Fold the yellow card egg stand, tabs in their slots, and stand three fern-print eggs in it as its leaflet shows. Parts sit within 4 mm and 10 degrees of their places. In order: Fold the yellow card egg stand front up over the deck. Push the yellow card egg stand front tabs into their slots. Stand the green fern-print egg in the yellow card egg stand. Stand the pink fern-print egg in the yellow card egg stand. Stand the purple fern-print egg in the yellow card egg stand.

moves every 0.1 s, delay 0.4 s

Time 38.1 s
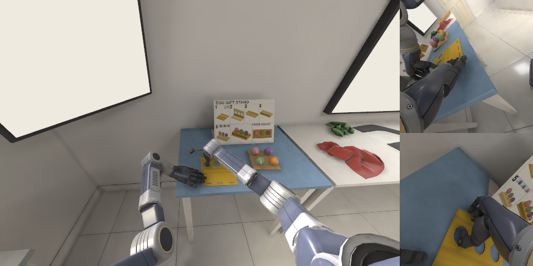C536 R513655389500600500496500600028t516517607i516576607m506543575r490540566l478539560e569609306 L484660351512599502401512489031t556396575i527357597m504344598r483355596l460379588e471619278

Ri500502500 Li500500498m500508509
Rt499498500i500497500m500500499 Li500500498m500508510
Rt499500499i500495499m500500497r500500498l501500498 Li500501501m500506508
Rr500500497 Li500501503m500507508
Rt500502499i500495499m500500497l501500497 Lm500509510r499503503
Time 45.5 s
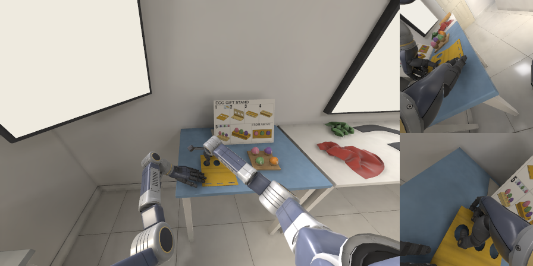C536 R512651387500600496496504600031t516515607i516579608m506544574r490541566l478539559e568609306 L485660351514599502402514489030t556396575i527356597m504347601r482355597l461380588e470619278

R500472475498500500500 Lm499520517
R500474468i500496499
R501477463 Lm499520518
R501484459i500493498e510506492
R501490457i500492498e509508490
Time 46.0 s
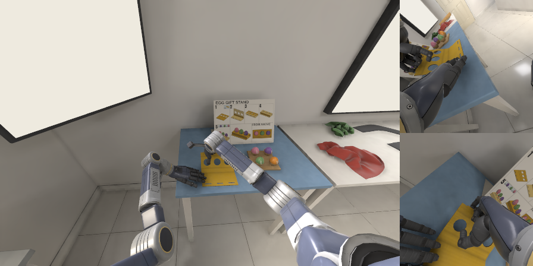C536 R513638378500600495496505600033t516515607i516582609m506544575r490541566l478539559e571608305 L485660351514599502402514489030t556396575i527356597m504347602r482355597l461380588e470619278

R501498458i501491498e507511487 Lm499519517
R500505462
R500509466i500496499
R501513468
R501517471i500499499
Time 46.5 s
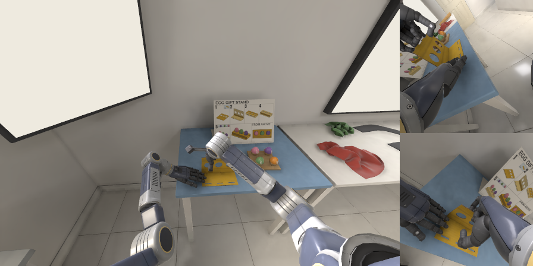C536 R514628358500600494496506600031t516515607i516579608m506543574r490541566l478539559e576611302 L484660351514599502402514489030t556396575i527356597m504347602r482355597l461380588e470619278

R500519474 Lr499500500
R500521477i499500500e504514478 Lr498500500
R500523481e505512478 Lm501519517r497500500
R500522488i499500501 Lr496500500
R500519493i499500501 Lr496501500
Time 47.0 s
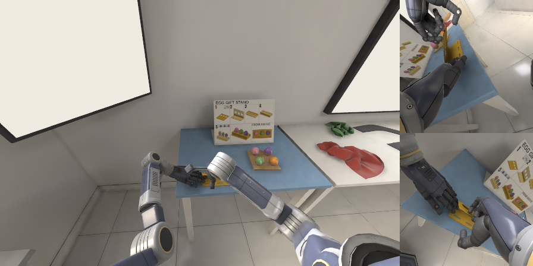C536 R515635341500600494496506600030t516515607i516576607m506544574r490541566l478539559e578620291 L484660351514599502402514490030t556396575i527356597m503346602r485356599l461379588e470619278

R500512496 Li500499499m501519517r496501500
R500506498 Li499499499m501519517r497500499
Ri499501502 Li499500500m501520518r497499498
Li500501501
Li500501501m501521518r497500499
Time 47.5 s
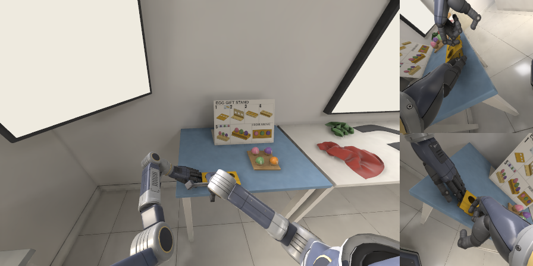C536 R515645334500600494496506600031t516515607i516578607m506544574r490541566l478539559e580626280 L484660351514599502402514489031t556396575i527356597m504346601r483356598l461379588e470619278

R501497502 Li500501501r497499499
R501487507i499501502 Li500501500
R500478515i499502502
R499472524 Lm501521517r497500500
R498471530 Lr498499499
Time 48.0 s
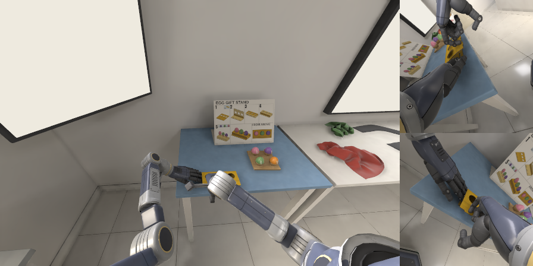C536 R515645333500600494496506600031t516515607i516578608m506544574r490541566l478539559e580626279 L484660351514599502402514489031t556396575i527356596m504345601r483356597l461379588e470619278

R498475534i499501499e497476532 Lm501520517
R498477536501500500500 Lm501521517r501499499l500501501
R498476536503500500500 Lr502500500l499498497
R498475536504500500500i500499499 Lm500521518
R498476536504500501500 Lm499522518
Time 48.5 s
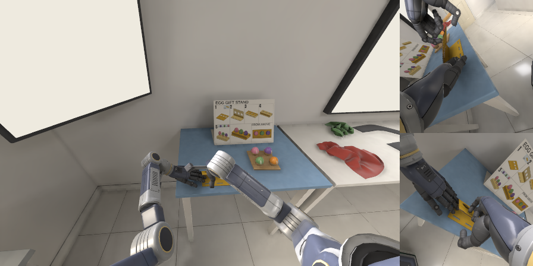C536 R514633345501600493496507600031t516515607i515579610m506544574r490541566l478539559e578619292 L484660351514599502402514489029t556396575i527357596m505347602r480355597l461379588e470619278

R498480533504500501500 Lm499521518r501500500
R498486526503500500500e497485512
R499492516502500500500e499490507 Ll500498497
Lm499520517
R500499500501500500500 Lm499519517
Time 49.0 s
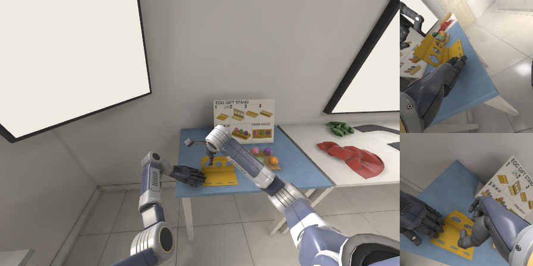C536 R514620365500600497496503600031t516515607i516579608m506544574r490541566l478539559e575607305 L485660351514599502402514489029t556396575i527357596m505347602r482355597l460379588e470619278

hold
hold
Rt500500501i500501502
Rt501496508i501506510m499501511
Rt502488515i502516516m498513534
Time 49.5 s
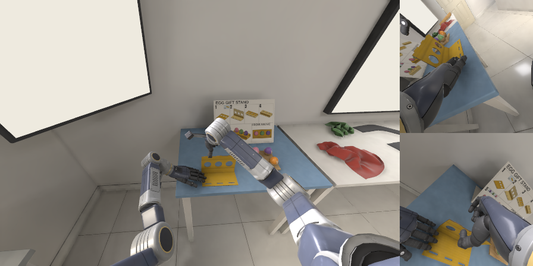C536 R513617371500600500495500600031t516515607i516579608m506544574r490541566l478539559e574603309 L484660351514599502402514489029t556396575i527357596m505347602r482355597l461380588e470619278

Rt499478514i505523512m499543547
Rt499478507i505515506m501557537 Lm499519517
Rt499486502i506506502m502548516
Rt500495500i504502500m502525502
Rt499498500i502502500m500509500
Rm500503500
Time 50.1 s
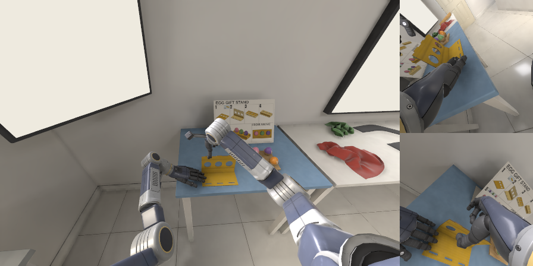C536 R513617371500600500495500600059t517503622i518597624m504557609r490541566l478539559e574603308 L484660351514599502402514489030t556396575i527357596m505347602r482355597l461380588e470619278

R499501505501500500500t499509501i500493500m500491500 Lm499519516
R498503514503500500500t500515501i500487500m500489499
R498503520504500500500t500514501i500487501m500489500
R498502523t500504500i500496500m500495500
R498503521502500500500t500502500i500498500m500495500
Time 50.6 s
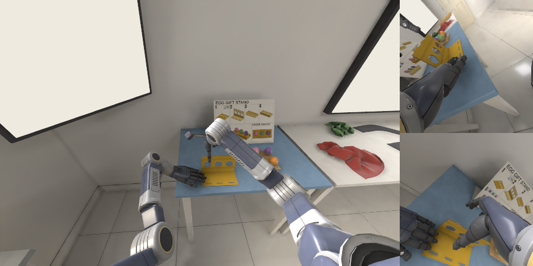C536 R513617371500600500495500600096t515488623i523604625m506606626r490541566l478539559e574603308 L484660351514599502402514489030t556396575i527357596m505347602r482355597l461380588e470619278

R499507517t500505500i500498500m500498500r500500499
R499511510t500502500i500499500m500497500
R500514503t500505500i500498500m500497500
R500514491t500498500i501500500m500499500e506509493
R501509477r500500501e510512489
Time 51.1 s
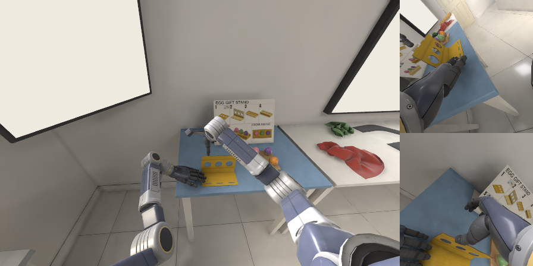C536 R513619381500600504495496600075t515502624i523591626m506593625r490541566l478539559e572601310 L485660351514599502402514489030t556396575i527357596m504347602r482355597l461380588e470619278

R501504468i500501500e510515486
R501504463501500500500e509517484
R501508462501500500500e509518481 Lm499518516
R501513463501500500500e508520479
R501518466502500500500e507521476
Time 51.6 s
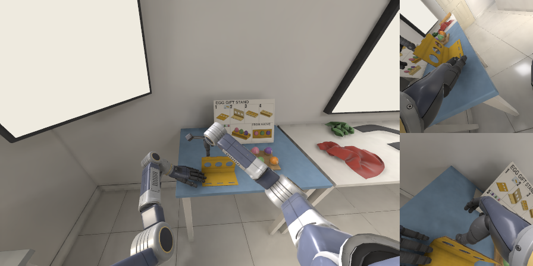C536 R513625380500600505495495600069t515505625i524589626m506590625r490541566l478539559e573605307 L485660351514599502402514489030t556396575i527357596m504347602r482355597l461380588e471619278

R501523470
R500523476501500500500
R500520483501500500500t500498500
R500514490
R500508495t500496499
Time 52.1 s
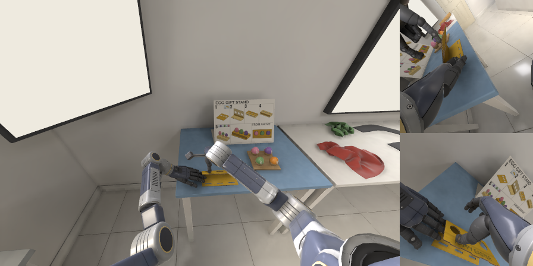C536 R514631360500600509496491600070t515505625i523590625m506590625r490541566l478539559e578616296 L484660351514599502402514489030t556396575i527357596m504347602r482355597l461380588e470619278

R500504498500500499500t500495499 Lm500519518r499500500
R500503499t500494499 Lr499500500
hold
Rt500495500 Lm500518517r498500500
hold
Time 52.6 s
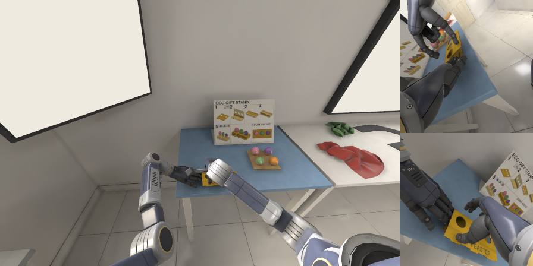C536 R514639352499599510496490599068t515507625i523590625m506590625r490541566l478539559e579623286 L484660351514599502402514489030t556396575i527357596m504346601r483355597l461380588e470619278

Rt500496500
hold
R500504499501500500500 Lm500518516
R501509497504500500500t500498500
R501511496505500500500
R500511497505500500500t500498500 Lr498500500
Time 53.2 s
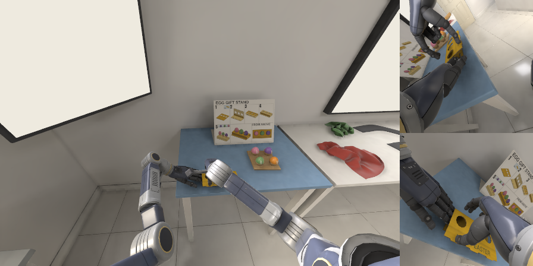C536 R514639352500599510496490599072t515503624i523590625m506590625r490541566l478539559e579623286 L484660351514599502402514489030t556396575i527357596m504346601r483355598l461380588e470619278

R500510499506500500500 Li500501502m500518516
R500508500506500500500
R500506500505500500500t500496500e503503490 Lm500518516
R500505502506500500500e503502492 Li500501501
R500506504505500500500e501503493
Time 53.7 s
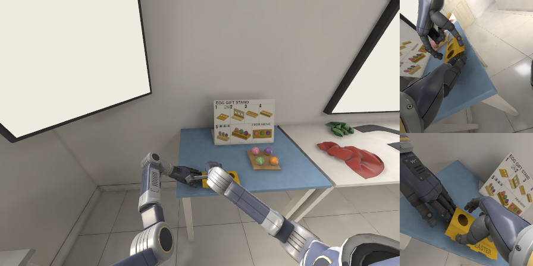C536 R514643352499598518496482598070t515505624i523590625m506590625r490541566l478539559e579626281 L484660351514599502402514489031t556396575i527356596m504345600r482355597l461380588e470619278

R500506506504500500500t501501501 Lr500501501
R501505507502500500500 Lr500501502
R501505507499500500500t502504501
R501505507498500499500t502506501 Li500501502
R501504507498500499500t502508501
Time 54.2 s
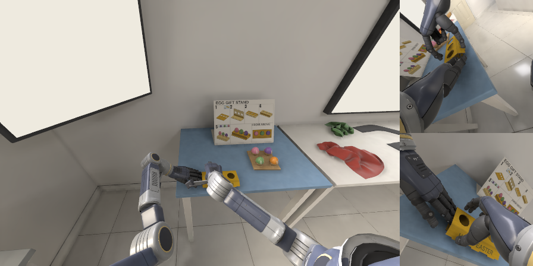C536 R514644353499597526496474597075t514500624i523590625m506590625r490541566l478539559e580628276 L484660351514599502402514488031t556396575i527356596m504345600r481354596l461380588e470619279

R501503507497500500500t502509501 Lr500501501
R501503507497501500500t502510501 Li499500500
R501503507497501500500t502511500 Lm501519516
R500503507497500500500t502512500 Lm501519516r501501501
R501503507496500499500t502513501 Li500501501r501500499
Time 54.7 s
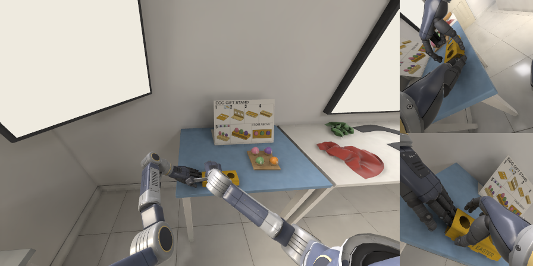C536 R514645355499598522495478597077t514498624i523590625m506590625r490541566l478539559e580627279 L484660351514599502402514488031t556396575i527356597m504345600r482354597l461379588e470619279

R501503506495500499500t502513501 Li500501500
R501503506495500500500 L500508498499501504500
R500503505494501500500t502513501 L500511498499501501500
R500502504494501500500t502513500 L500513498499500498500r501499497
R500501503496500500500t502513500 L500515498500500496500m500518516r501499497
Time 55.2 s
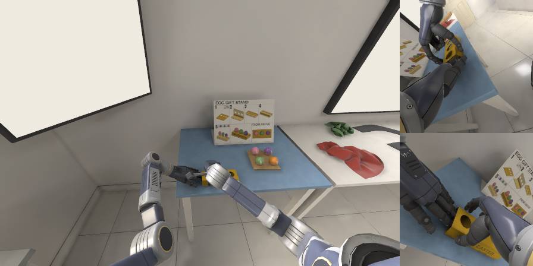C536 R514646357500599513495487599074t515501624i523590625m506590625r490541566l478539559e579624284 L484660351514599502402514488030t556396575i526357597m504346601r482356599l461379588e470619279

R500501501496500500500 L500516498500501496500m500519516r500499496
R500500500496500499500i500499500m500499500 L499514498499501497500m499517515r500498495
R500500500497500499500i500498500m500498500 L499512498499500499500m500519516r500498495
Rt501509501i500497500m500497500 Lm500519516r500499498
Ri500496500m500496500 Li500501502m499519516r500502503
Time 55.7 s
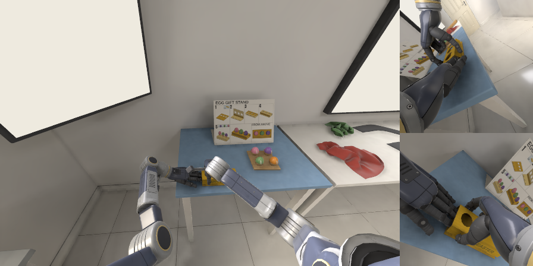C536 R513647357500600502496498600071t515505624i524591625m506591625r490541566l478539559e578622289 L485663352525597504404526489029t556396575i526357597m505347602r483356599l461379588e469619279

Rt500510500m500497500 Lr500502504
Rt500517499i499492501m500493500r500500498l501500498 Li501501502r500502504l500501500
R499500500t501528497i499486501m500487499r500500497 Li501500500m499519517r500500501
Rt502535494i499482500m500483498l501500497 Ll499498497
Rt502532495i499483500m500484498r500500497 Ll499496495
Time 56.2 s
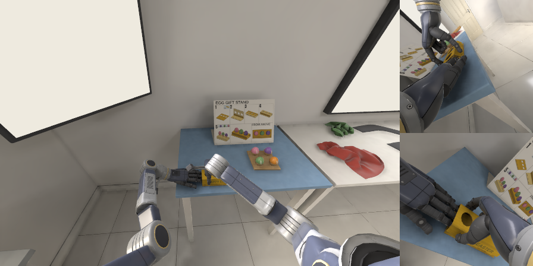C536 R514647357500600498496502600071t516505625i524592625m506592625r490541566l478539559e577621290 L486664352532595505406532489029t556396575i526357597m505347602r483355596l461379588e467619279

Rt501525496r500500497l501500498 Lm499518516r499500500
Rt501515498i499490500m499491499r500500497l500500498
Rt501509499i500493500m500494500r500500497l500500498 Li504501502m497518516
Rt501506500i500495500m500496500l500500498 Li505502502
Rt501504500i500497500m500498500r500501497l500501498 Li505502502m497518516
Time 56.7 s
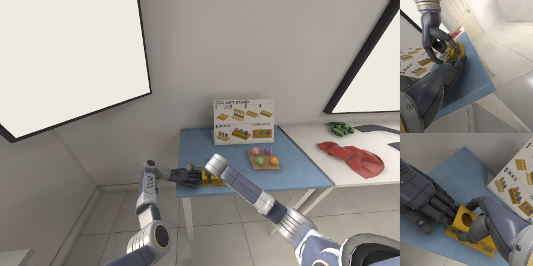C536 R514647357500600499496501600060t515513624i524589626m507589625r490540563l479539556e577621290 L486664352532595505406532489030t556396575i524356596m506347602r483355598l461380589e468619279

Rt500503500i500498500m500499500 L498507497i504500500m497518516
Rl500501499 Li502501501r501500500
Rt501509500i500495501m500496500r500501499
Rt501515499i499493500m500494499 Li500500499
Rt501517499i499492500m500492499r500501499l500501499 Li500501501
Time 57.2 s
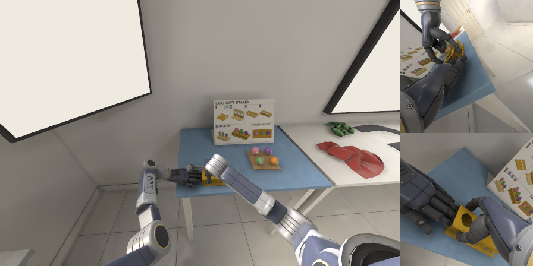C536 R514647357500600499496501600065t515509625i524589625m506590625r490541559l479540553e577621290 L486664351532595505406532489030t556396575i528356597m505347602r482355597l461380589e468619279

R500501500501500500500t502519498i499491500m500492499 Li499501501
R500501500502500500500t502517498r499501499
R500500499503500500500t501515499i500493500m500494500l500500499
R500501500503500500500t501511499i500494500m500495500r500501499
R500502500502500500500t501508500i500496500m500496500 Li501501501
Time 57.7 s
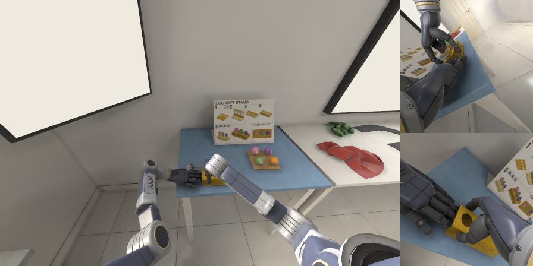C536 R514647357500600499496501600065t515509624i523589625m506589625r490542557l478541552e577621290 L486664351532595505406532490030t556396575i528356596m504347602r483355597l460380588e468620279

R500502500502500500500t501506500i500497500m500498500
R499503500t501505500r500500501l501500501 Li501501502
R499504500i500498500r500499501
Rt500507500r500499502l501499502 Lm499518516
Rt501509500i500497500r500500501
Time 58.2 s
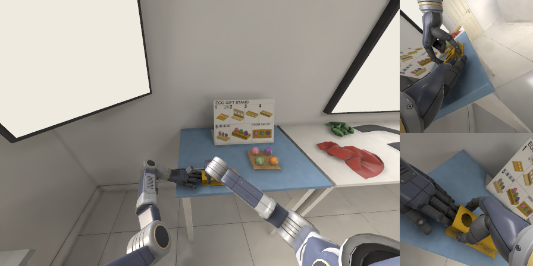C536 R514648357500600503495497600065t516509624i524589625m506589625r490543556l478542551e578622288 L486664351532595505406532489030t556396575i526357597m504347602r483355597l460380588e468620279

Rl501500500 Li501502502
Rt501510500r500500499l500501499
hold
R500501501t501509500 Li501500500
hold
R500501501
Li501500500
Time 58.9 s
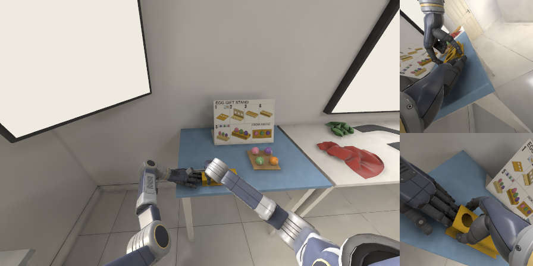C536 R514648357500600504495496600066t516508624i524589625m506589625r490543558l479541552e578623288 L486664351532595505406532490030t556396575i527357597m504347602r483355597l460380588e467619279

R500501502 Li501501500
hold
hold
Li501501501
R500503501 Li502502502
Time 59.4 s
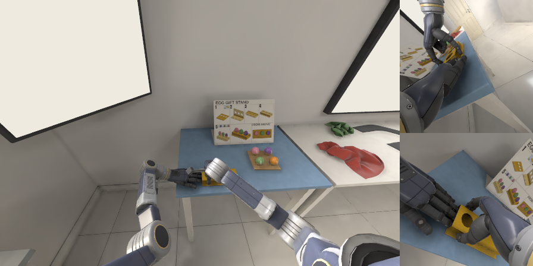C536 R514648357500600504495496600066t516508624i524589625m506589625r490542557l478542552e578622288 L486664352532595505406532489030t556396575i527356597m504347602r483355597l460379588e468619279

R500504501
R500505501t501508500e502499501 Lm499517515
R500505501 Li502502502
Ri499498500
Rm499499500
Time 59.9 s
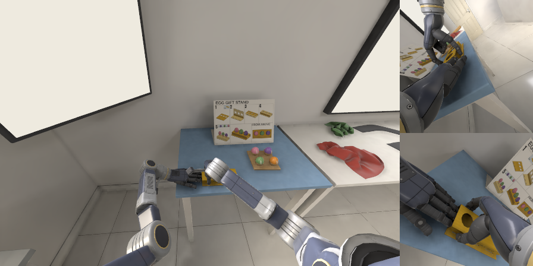C536 R514649358500600504495496600065t516508624i524588625m506589625r490542557l478542552e578622288 L486664352532595505406532489029t556396575i526357597m504347602r483355597l460379588e468619279

Rl500499501
Ri500499500
Rt501505500
Rt500502500i500499500m501500500l500501500 Li503502503
R500503500t500499500i500501500m500501500l500501499
Rt500498500i500503500m500503500 Li503501502
Rt500496500i500504500m500504500 Li503500501
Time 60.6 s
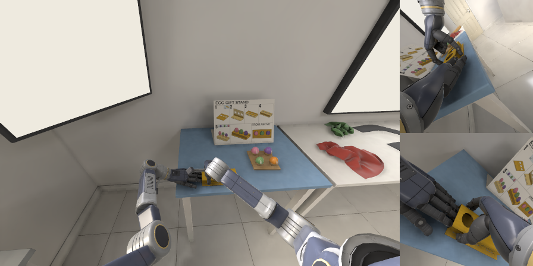C536 R514649358500600503495497600066t516507624i523588625m506588625r490542557l478541552e578622289 L486664352532595505406532489029t556396575i526358597m504347602r483355597l460379588e468619279

Rt500494500i500505500m500505500r500500501l501500500
Rt500490500i500506500m500505500r500499502l500500501 Li502501501
Rt499490500i500504500r500498506l501497503 Li502502503
Rt499490500l501498506
Rr500500504
R500500499t500495499i500502500m500502500r500500503l500500503 Li502504504m498516515
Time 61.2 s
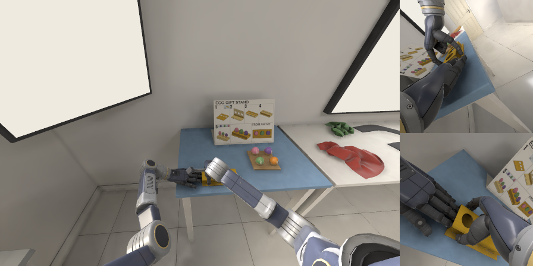C536 R514649358500600503495497600072t516505624i523592625m506592625r490542557l478542551e578622288 L486664352532595504406532489030t556396575i527356597m505347602r483355597l460379588e468619279

R500496499t500499500l500500502 Li502500500l500501501
R499493499t500502500r500500502l500500502 Li502500499l500498497
R499488500
R500484501l500500501 Li501504503m498516514
R500482504 Li502500498
